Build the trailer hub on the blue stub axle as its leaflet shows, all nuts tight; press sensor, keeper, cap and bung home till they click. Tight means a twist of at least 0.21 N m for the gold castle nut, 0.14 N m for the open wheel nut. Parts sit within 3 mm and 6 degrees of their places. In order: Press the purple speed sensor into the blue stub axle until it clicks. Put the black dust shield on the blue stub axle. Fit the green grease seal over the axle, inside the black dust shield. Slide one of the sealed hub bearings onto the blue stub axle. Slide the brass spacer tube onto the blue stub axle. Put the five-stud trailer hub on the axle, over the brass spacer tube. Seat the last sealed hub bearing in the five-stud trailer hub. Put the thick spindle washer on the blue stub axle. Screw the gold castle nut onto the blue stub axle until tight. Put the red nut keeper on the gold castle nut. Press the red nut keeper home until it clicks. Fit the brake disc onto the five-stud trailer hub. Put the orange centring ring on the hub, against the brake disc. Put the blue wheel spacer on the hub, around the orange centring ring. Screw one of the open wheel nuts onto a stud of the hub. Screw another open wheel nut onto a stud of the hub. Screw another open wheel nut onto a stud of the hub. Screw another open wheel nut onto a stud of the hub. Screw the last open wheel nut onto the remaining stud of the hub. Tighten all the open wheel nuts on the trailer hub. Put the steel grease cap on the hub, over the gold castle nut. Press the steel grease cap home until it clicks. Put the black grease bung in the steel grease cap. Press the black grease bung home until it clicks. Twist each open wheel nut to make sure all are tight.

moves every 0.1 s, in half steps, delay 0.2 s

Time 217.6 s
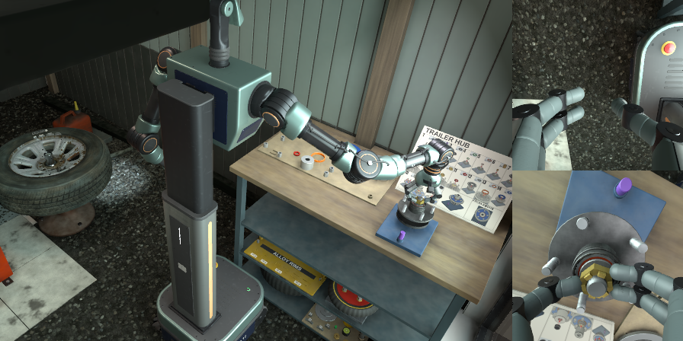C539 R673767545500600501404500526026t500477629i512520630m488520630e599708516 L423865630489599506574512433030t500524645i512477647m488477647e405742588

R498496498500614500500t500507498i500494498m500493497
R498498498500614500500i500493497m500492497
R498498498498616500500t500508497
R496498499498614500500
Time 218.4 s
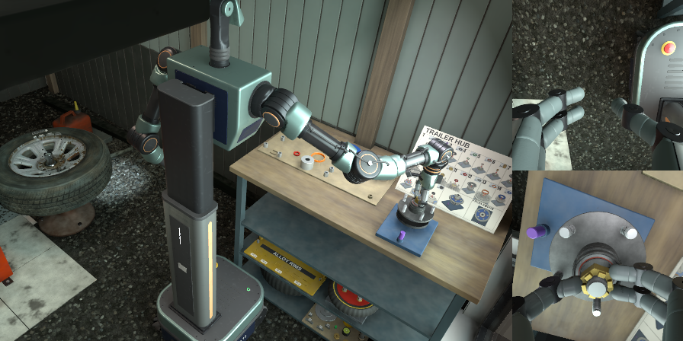C539 R673767545500600500533500594025t500478629i512519630m488520630e599708515 L424865630489599506574512433030t500524645i512477647m488477647e405742588

R496498499500614500500
R496498499500616500500
R496498499500614500500
R496498501500616500500
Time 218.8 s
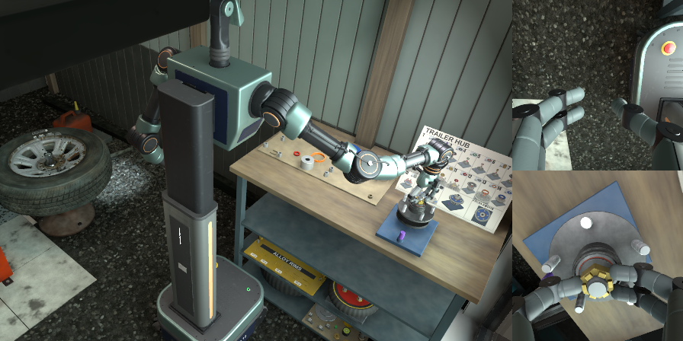C539 R673767545500600500593500538025t500478629i512519630m488520630e599708516 L424865630489599506574512433030t500524645i512477647m488477647e405742588

R496498501500616500500
R494498501500614500500
R496498501500614500500
R496498501500616500500
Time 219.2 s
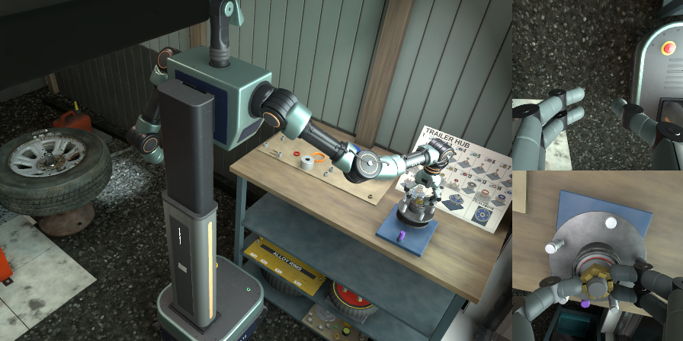C539 R673767545500600499590500457025t500478629i512519630m488520630e599708516 L424865630489599506574512433030t500524645i512477647m488477647e405742588

R496498501500616500500
R496498501500614500500
R496498501500616498500
R496498501500616498500
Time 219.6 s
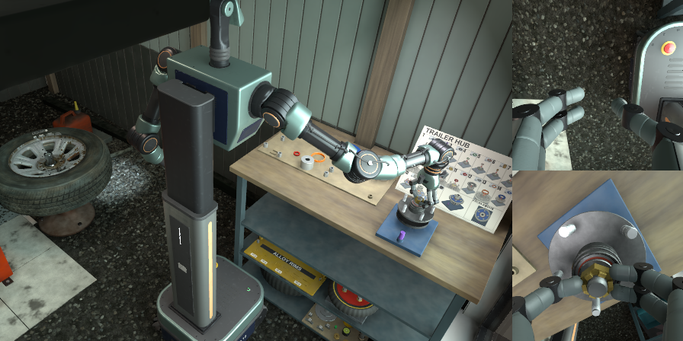C539 R673767544499600500529500404025t500478629i512519630m488520630e599708516 L424865630489599506574512433030t500524645i512477647m488477647e405742588

R496498501500616500500
R496498501500608500500
R498498500500570500500
hold
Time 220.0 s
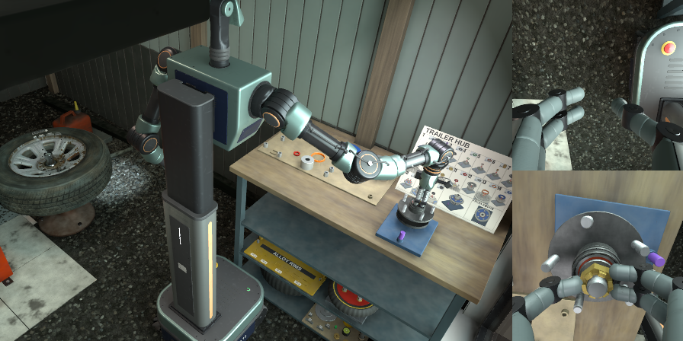C539 R673767544500600500449500414025t500478629i512519630m488520630e599708516 L423865630489599506574512433030t500524645i512477647m488477647e405742588

R498496500500504500500t500506497i500494498
Rt500505498i500495499m500493497
Rt500504499i500496499m500495498
Rt500501499i500499499m500498499
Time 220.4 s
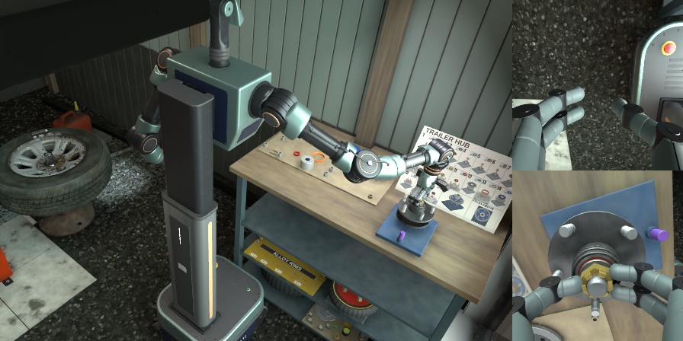C539 R673767544499600500425499434025t500478629i512519630m488520631e599708516 L423865630489599506574512433030t500524645i512477647m488477647e405742588

Rt500499500i500500499m500501500
Rt500498500i500502500m500502500
Rt500497500i500503500m500504500
R496498501t500496500i500504500m500504500
hold
Ri500503500m500502500
hold
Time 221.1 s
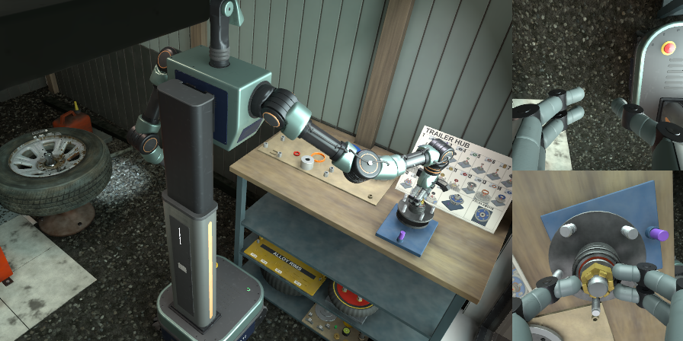C539 R673767545499600500425500434032t500474629i512523631m488524631e599708516 L423865630489599506574512433030t500524645i512477647m488477647e405742588

hold
R498496498500496500500
R498496500500478500500
R498496500500454498500
R496498501500422498500
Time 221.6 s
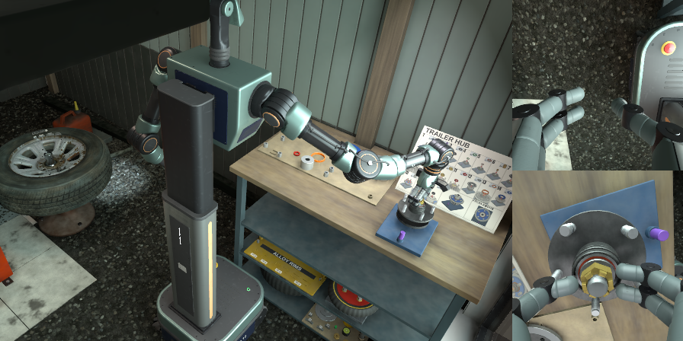C539 R673767545499600500426499433036t500472629i512526631m488526631e599708516 L423865630489599506574512433030t500524645i512477647m488477647e405742588

R496498499500398500500
R498496498500388500500
R498496500500382500500
R498498500500382500500
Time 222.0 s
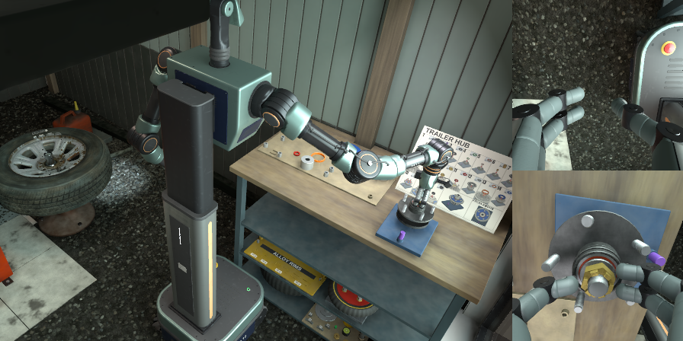C539 R673767545500600500467499405036t500472629i512526631m488526631e599708516 L423865630489599506574512433030t500524645i512477647m488477647e405742588

R496498501500382500500
R496496499502384500500
R498496498500386500500
R498496498500382500500
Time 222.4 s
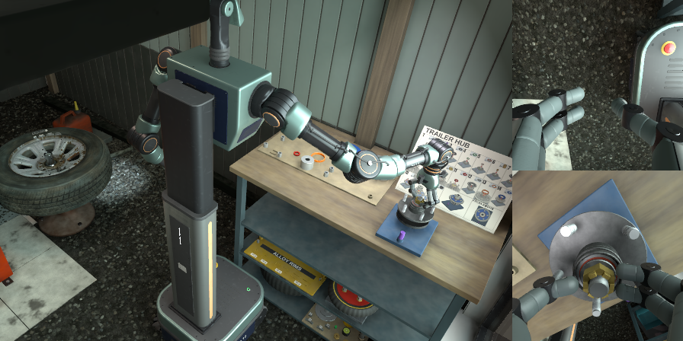C539 R673767545500600499549500413036t500472629i512526631m488526631e599708516 L423865630489599506574512433030t500524645i512477647m488477647e405742588

R496498501500384500500
R498498498500382500500
R498496500500382500500
R498496500500384500500
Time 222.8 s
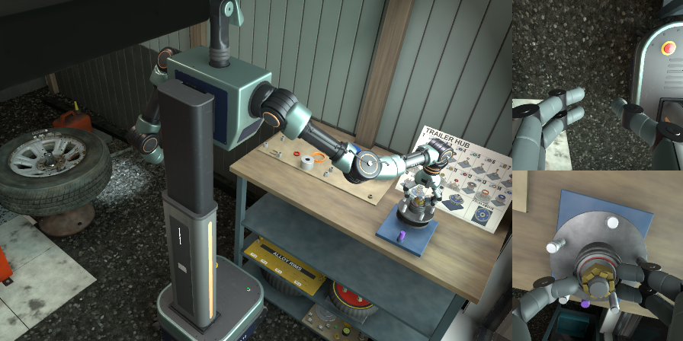C539 R673767545500600499597500478036t500472629i512526631m488526631e599708516 L423865630489599506574512433030t500524645i512477647m488477647e405742588

R496496501500386500500
R496498499500386500500
R498496498502384500500
R498496498502382500500
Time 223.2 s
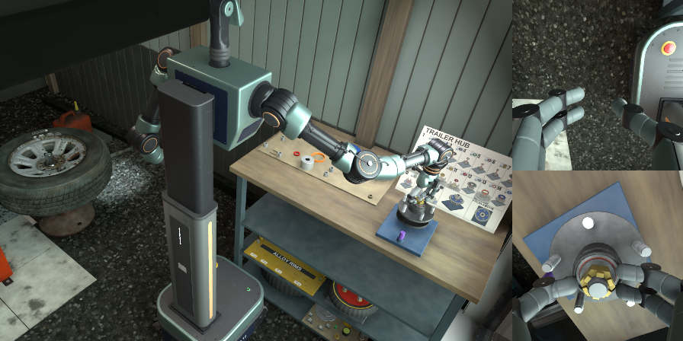C539 R673767545500600499581500558036t500472629i512526631m488526631e598708515 L423865630489599506574512433030t500524645i512477647m488477647e405742588

R498496498500382500500
R498498500500384500500
R498498500500384500500
R498498500500386498500
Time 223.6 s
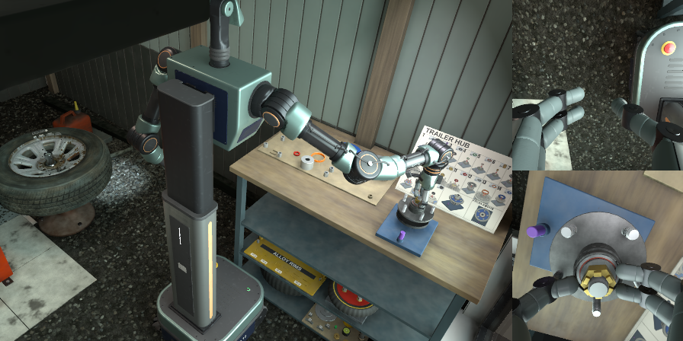C539 R673767544500600500511500599036t500472629i512526631m488526631e598708515 L423865630489599506574512433030t500524645i512477647m488477647e405742588

R496496501500382498500
R496496499500384500500
R498496498500392500500
R498498500500430500500
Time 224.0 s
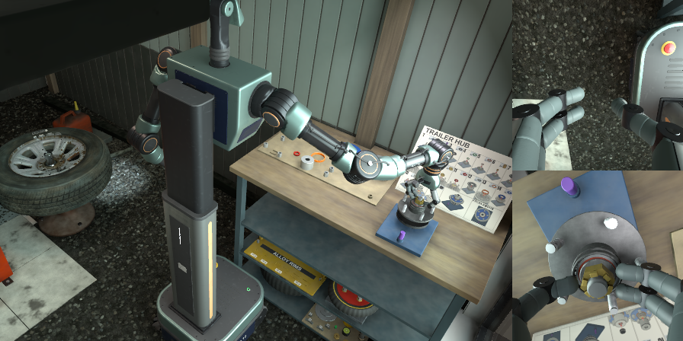C539 R673767545500600500433500575036t500472629i512526631m488526631e599708515 L423865630489599506574512433030t500524645i512477647m488477647e405742588

R498498500500474500500
hold
hold
R496496501500490500500t500506500i500496500m500496500
